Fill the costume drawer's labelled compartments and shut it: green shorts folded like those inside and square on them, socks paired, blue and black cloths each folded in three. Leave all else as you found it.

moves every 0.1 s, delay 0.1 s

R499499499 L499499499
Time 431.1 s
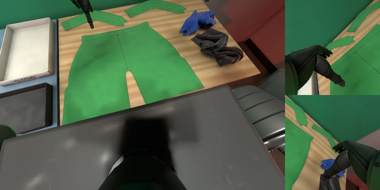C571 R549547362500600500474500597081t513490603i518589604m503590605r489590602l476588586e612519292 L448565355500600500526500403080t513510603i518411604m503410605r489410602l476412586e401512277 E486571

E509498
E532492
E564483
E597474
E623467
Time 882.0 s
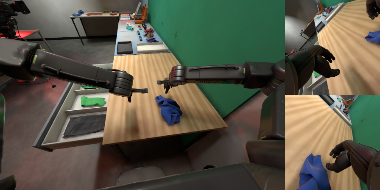C548 R537606357500600497504503600025t513521604i518558605m503558605r490559602l477561592e601541301 L483595331500600500515500401030t513482604i517439605m503439605r490439602l477437591e419521291 E492548

R488537509498511500500
R492525505499507500500
R496511502
hold
hold
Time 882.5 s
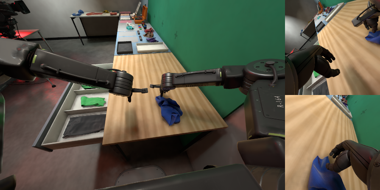C548 R532620360500600495517505598025t513521604i518558605m503558605r490559602l477561592e592546308 L483595331500600500515500401030t513482604i517439605m503439605r490439602l477437591e419520290 E492548

hold
R500504498
R500509497
R501512495
R501512495
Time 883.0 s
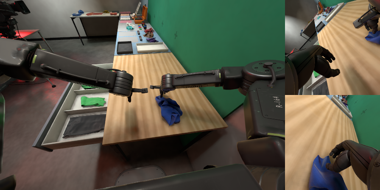C548 R532621360500600495517505598025t513521604i518558605m503558605r490559602l477561592e592547308 L483595331500600500515500401030t513482604i517439605m503439605r490439602l477437591e419520290 E492548

R500511495
R499510495
R499510495
R500509495
R500506496
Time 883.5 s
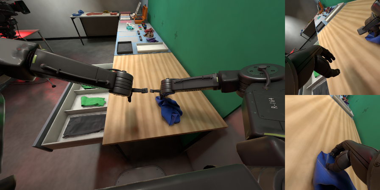C548 R532627358500600495517505598025t513521604i518558605m503558605r490559602l477561592e592550309 L483595331500600500515500401030t513482604i517439605m503439605r490439602l477437591e419520290 E492548

hold
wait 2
Rt500501500i500498500m500498500r500497500l500497500
Rt500503500i500496500m500496500r500495500l500495500
Rm500496500r500495500l500495500
Rt500503500i500496500m500496500r500495500l500494500
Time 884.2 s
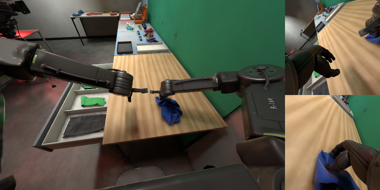C548 R532627358499600496517504598023t513522604i518558605m503557605r490557602l477558592e592550309 L483595332500600500515500401030t513482604i517439605m503439605r490439602l477437591e419521291 E492548

Rt500503500i500496500m500496500r500495500l500494500
Ri500496500m500496500r500495500l500494500
Rt500503500i500496500m500496500r500495500l500494500
Rt500503500i500496500m500496500r500495500l500494500
Rt500503500i500496500m500496500r500495500l500494500
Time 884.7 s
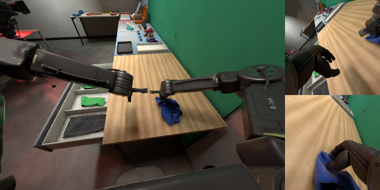C548 R532627358499600495517505598013t513526604i518551605m503550605r490549602l476549592e592550309 L483595332500600500515500401030t513482604i517439605m503439605r490439602l477437591e419521291 E492548

Rt500503500i500496500m500496500r500495500l501494500
Rt500504500i500496500m500496500r500495500l501495500
Ri500497500m500495500r500494500
Rt499504500i500496500m500495500
Rt499505500i500496500m500495500
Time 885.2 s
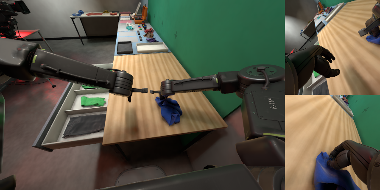C548 R532627358499600495517505598003t513529604i518546605m503545605r490541603l477541592e592550309 L483595332500600500515500401030t513482604i517439605m503439605r490439602l477437591e419521291 E492548

Rt500506500i500496500m500495500
Rt500507500i500495499m500495500
Rt500503499i500494498m501499499
Rt502520493i499490496m501494497
Rt504535483i498482492m502489495
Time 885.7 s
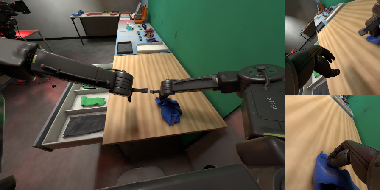C548 R532627358500600495517505598000t513530606i518542606m503542606r490538602l477540592e592550309 L483595332500600500515500401030t513482604i517439605m503439605r490439602l477437591e419521291 E492548

Rt506544472i497477487m502486492
hold
Ri497476487
hold
hold
Rt505542473
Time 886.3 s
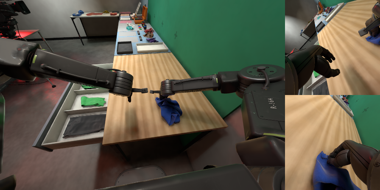C548 R532627358499600495517505598000t514532605i518544606m503541606r490538602l477540592e592550309 L483595332500600500515500401030t513482604i517439605m503439605r490439602l477437591e419521291 E492548

Rm502487493
Rt505538475
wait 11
R499495499e498496501 L496500499
R499488498e499490500 L493500498
R499482498 L490499498
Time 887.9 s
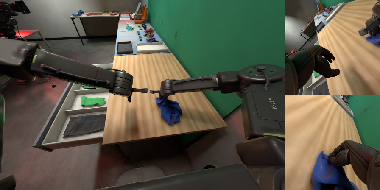C548 R532627358499600495517505598000t514537604i519543606m503538605r490538602l477540592e592550309 L483595332500600500515500401030t513482604i517439605m503439605r490439602l477437591e419521291 E492548

R499480498 L489499497
R498479498 L489499497
R498479498 L488499497
R498476496501499500500 L482500496
R498472494502498500500 L475500494
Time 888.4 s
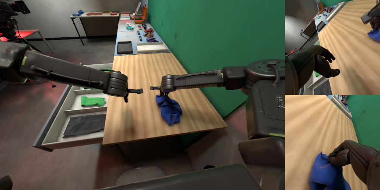C548 R532619357499600495517505598000t514537604i519543606m503538605r490538602l477540592e593545308 L478595331500600500515500401030t513482604i517439605m503439605r490439602l477437591e414521288 E492548

R497468492503497500500 L470500492e474500484
R497467492503496499500 L469499491
R498468493502496499500 L468500491
R498470493502497499500 L470500492
R498479495 L480500494
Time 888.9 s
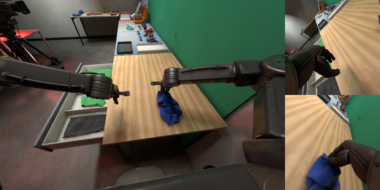C548 R531606355500600499513501599000t514537604i519543606m503538605r490538602l477540592e596540305 L466595328500600500515500401030t513482604i517439605m503439605r490439602l477437591e403522281 E492548

R499490497501499500500e500493498
R500497499
L500499499
L500499499
hold
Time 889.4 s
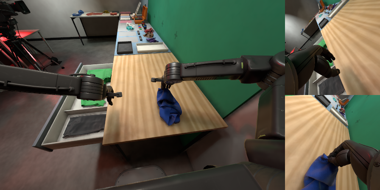C548 R531600354500600500511500599000t514537604i519543606m503538605r490538602l477540592e597537303 L461595326500600500515500401030t513482604i517439605m503439605r490439602l477437591e398522277 E492548

hold
hold
R498486497500499500500
R496472495500497500500e498479495
R495463493500497500500e500473492
R495461492500497500500e497470491
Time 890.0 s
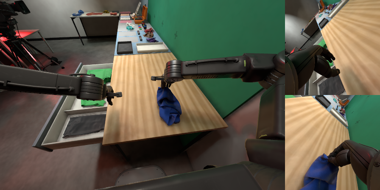C548 R530596353500600500509500600000t514537604i519543606m503538605r490538602l477540592e597534302 L461595326500600500515500401030t513482604i517439605m503439605r490439602l477437591e398522277 E492548

R495461493500497500500e497472490
R495461493500496500500e497474490
R495461493500496500500e496474489
R495461493500497500500e496475489
R495461493500497500500e496479489
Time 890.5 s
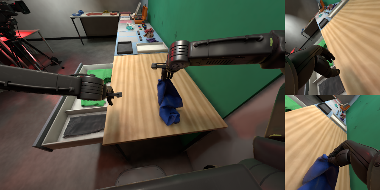C548 R528579350500600500504500600000t514537604i519543606m503538605r490538602l477540592e597522298 L461595326500600500515500401030t513482604i517439605m503439605r490439602l477437591e398522277 E492548

R494461494500497499500e494478489
R491461499500496499500e489476491
R487461504500496500500e485478495
R484461508500496500500e483482499
R483461509500496500500e481482499
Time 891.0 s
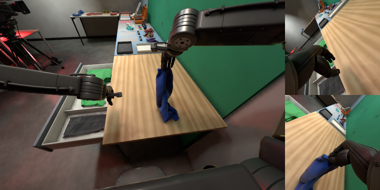C548 R524561350500600500499500600000t514537604i519543606m503539605r490538602l477540592e593511293 L461595326500600500515500401030t513482604i517439605m503439605r490439602l477437591e398522277 E492548

R483460509500496500500e479479497
R483460509500495500500e479481498
R483460509500495500500e478483498
R483461509500495500500e476483497
R483460509501496500500e476485498
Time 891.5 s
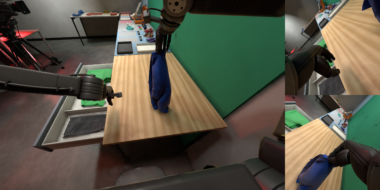C548 R517545354501600500492500600000t514538604i519543606m503539605r490538602l477540592e584502292 L461595326500600500515500401030t513482604i517439605m503439605r490439602l477437591e398523277 E492548

R484460509501496500500e476488500
R484460508501496501500e473487499
R484461508500495501500e471488499
R483461508500496500500e469489499
R484463508501496500500e468490499
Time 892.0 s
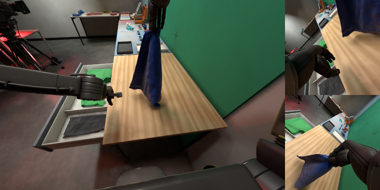C548 R509525359500600500485501599000t514538604i519543606m503539605r490538602l477540592e572496291 L461595326500600500515500401030t513482604i517439605m503439605r490439602l477437591e398522277 E492548

R489475505501497500500e477493499
R495488502
hold
R502499499
hold
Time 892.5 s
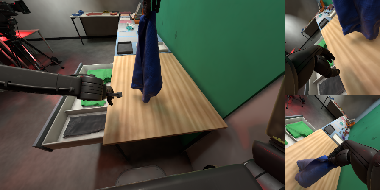C548 R504515361500600500481500598000t514538604i519543606m503539606r490538602l477540592e564493290 L461595326500600500515500401030t513482604i517439605m503439605r490439602l477437591e399522277 E492548

hold
hold
hold
E500491
E500471
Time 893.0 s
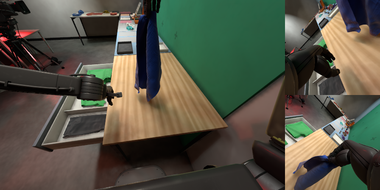C548 R505515361500600500481500598000t514538604i519543606m503539606r490538602l477540592e564493290 L461595326500600500515500401030t513482604i517439605m503439605r490439602l477437591e399522277 E492548

E500452
E500448
E500463
hold
hold
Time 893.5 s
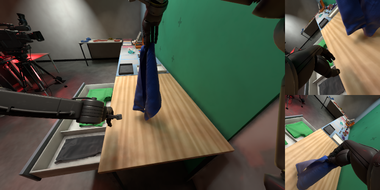C536 R505519359500600500481500598000t514538604i519543606m503539606r490538602l477540592e564497288 L461599324500600500515500401030t513482604i517439605m503439605r490439602l477437591e399526275 E492536

hold
hold
hold
hold
hold
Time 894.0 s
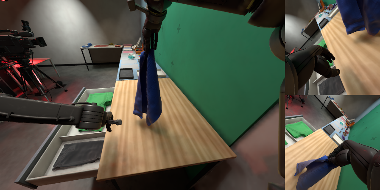C535 R505520359500600500481500598000t514538604i519543606m503539606r490538602l477540592e564497288 L461600324500600500514500401030t513482604i517439605m503439605r490439602l477437591e399527275 E492535

hold
hold
hold
hold
hold
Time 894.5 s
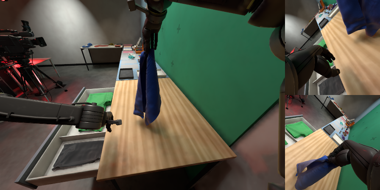C535 R505520359500600500481500598000t514538604i519543606m503539606r490538602l477540592e564497288 L461600324500600500514500401030t513482604i517439605m503439605r490439602l477437591e399527275 E492535

hold
hold
hold
hold
hold
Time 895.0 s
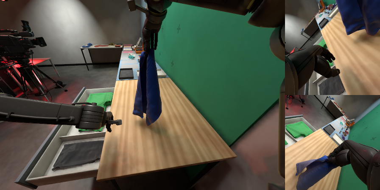C535 R505520359500600500481500598000t514538604i519543606m503539606r490538602l477540592e564497288 L461600324500600500514500401030t513482604i517439605m503439605r490439602l477437591e399527275 E492535

hold
hold
hold
hold
hold
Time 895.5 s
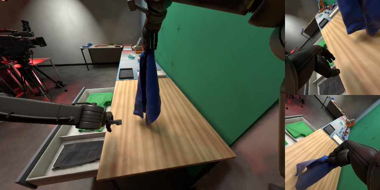C535 R505520359500600500481500598000t514538604i519543606m503539606r490538602l477540592e564497288 L461600324500600500514500401030t513482604i517439605m503439605r490439602l477437591e399527275 E492535

hold
hold
hold
hold
R492503507500498500500
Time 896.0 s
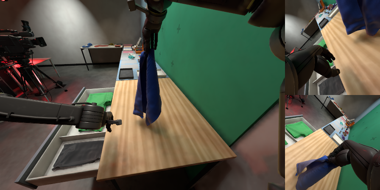C535 R505520359500600500481500598000t514538604i519543606m503539606r490538602l477540592e564497288 L461600324500600500514500401030t513482604i517439605m503439605r490439602l477437591e399527275 E492535

R484506515500497500500
R478508521500496500500
R477509522500495500500
R478509522501495500500
R479510521501495500500
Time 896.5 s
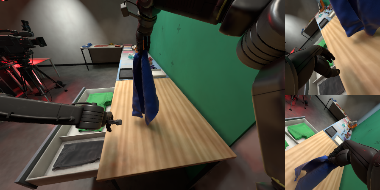C535 R497523367501600499476501597000t514538604i519543606m503539606r490538602l477540592e556501293 L461600324500600500514500401030t513482604i517439605m503439605r490439602l477437591e399527275 E492535

R482515517501496500500
R485521514501496500500
R488525512500496501500e489513510
R489526511500496501500
R489526511500496500500
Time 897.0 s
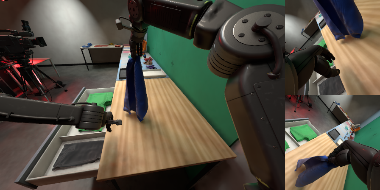C535 R489532375500600500470501595000t514538604i519543606m503539606r490538602l477540592e547508299 L461600324500600500514500401030t513482604i517439605m503439605r490439602l477437591e399527275 E492535

R490527509501497500500
R495527501
R503527492
R509526486500501500500
R511526484e525500501
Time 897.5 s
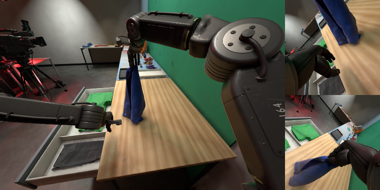C535 R487544376500600500467500594000t514538604i519543606m503539606r490538602l477540592e548511302 L461600324500600500514500401030t513482604i517439605m503439605r490439602l477437591e399527275 E492535

R510526483500501500500e523502501
R509526483500501500500e520501500
R509527484
R509526484499501500500
R510526482
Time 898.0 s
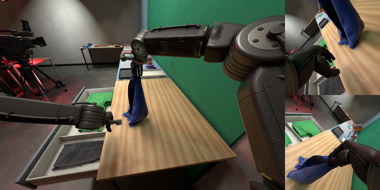C535 R491557369500600501469500595000t514538604i519543606m503539606r490538602l477540592e558511301 L461600324500600500514500401030t513482604i517439605m503439605r490439602l477437591e399527275 E492535

R511525480500501500500
R512525479500501500500
R513526478
R512526478499501500500
R512526478e516506501
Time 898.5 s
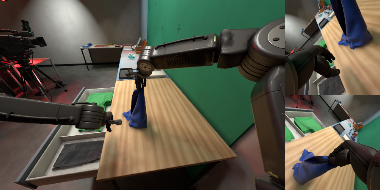C535 R496569361500600500470500595000t514538604i519543606m503539606r490538602l477540592e566510300 L461600324500600500514500401030t513482604i517439605m503439605r490439602l477437591e399527275 E492535

R512525479500501500500e516507501
R513525479500501500500e517511503
R513525479e518514504
R512526478
R512526478500501500500
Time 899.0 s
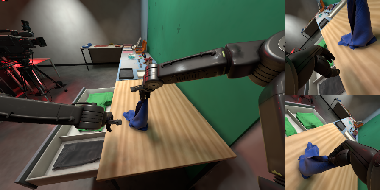C535 R501581352500600501471500596000t514538604i519543606m503539606r490538602l477540592e574513300 L461600324500600500514500401030t513482604i517439605m503439605r490439602l477437591e399527275 E492535

R512525479
R512525479499501500500e515516504
R512526478e515520506
R512527478
R513527478499500499500
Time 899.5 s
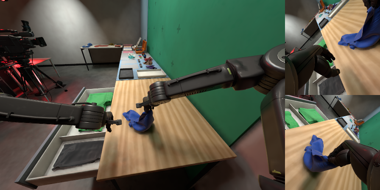C535 R507593342500600500472500596000t514538604i519543606m503539606r490538602l477540592e581520301 L461600324500600500514500401030t513482604i517439605m503439605r490439602l477437591e398527275 E492535

R513526477
R513526477498500499500e514523504
R513526477e515525504
R513527477498500500500
R513527477498500500500
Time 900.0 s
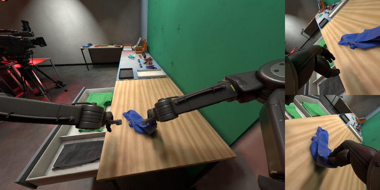C535 R513605332501600498473502596000t514538604i519543606m503539606r490538602l477540592e587528303 L461600324500600500514500401030t513482604i517439605m503439605r490439602l477437591e398527275 E492535

R513526477e513527502
R513526477498500499500e512528502
R513526477
R513527477498500499500
R513527477
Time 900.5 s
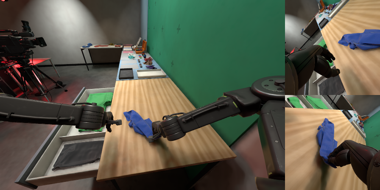C535 R518618322502600496473505596000t514538604i519543606m503539606r490538602l477540592e593539304 L461600324500600500514500401030t513482604i517439605m503439605r490439602l477437591e398527275 E492535

R512526477
R512525478499500500500
R508517484
hold
hold
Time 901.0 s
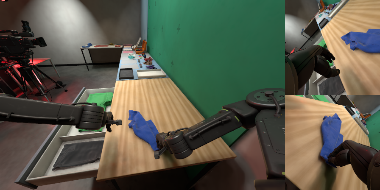C535 R523628314502600494473506596000t514538604i519543606m503539606r490538602l477540592e596549303 L461600324500600500514500401030t513482604i517439605m503439605r490439602l477437591e398527275 E492535

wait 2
E501503
E507518
E516539
E521553
E518546
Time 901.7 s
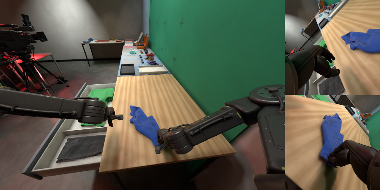C539 R526627313502600494475506597000t514538604i519543606m503539606r490538602l477540592e598548301 L463599326500600500512500401030t513482604i517439605m503439605r490439602l477437591e400526278 E493539

hold
hold
hold
hold
hold
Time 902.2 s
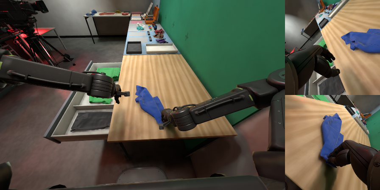C548 R531624313501600494481506598000t514538604i519543606m503539606r490538602l477540592e602544297 L469596330500600500506500400030t513482604i517439605m503439605r490439602l477437591e403523286 E497548

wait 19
L513504512500501500500
L526509524500502500500e528504522
L536513532500503500500e538507528
L538513534501503500500e540510527
L538512533501503499500e540513525
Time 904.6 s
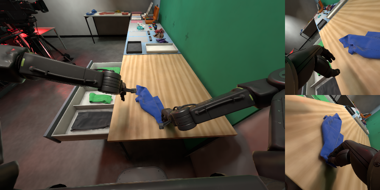C548 R531624313501600494481506598000t514538604i519543606m503539606r490538602l477540592e602544297 L477598337500600499504499400030t513482604i517439605m503439605r490439602l477437591e411524293 E497548

L537512533501503499500e539514522
Re499496501 L537513533501504499500
L538514532
L542516524e540526518
L545519515501500500500e539532516
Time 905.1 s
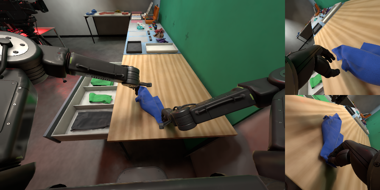C548 R531624313501600494481506598000t514538604i519543606m503539606r490538602l477540592e602543297 L493604352500600499499499400030t513482604i517439605m503439605r490439602l477437591e428529302 E497548

L547521508501499500500e543531513
L548522506e547528509
L549522506501498499500e549527505
L546520505e544535503
L531514503
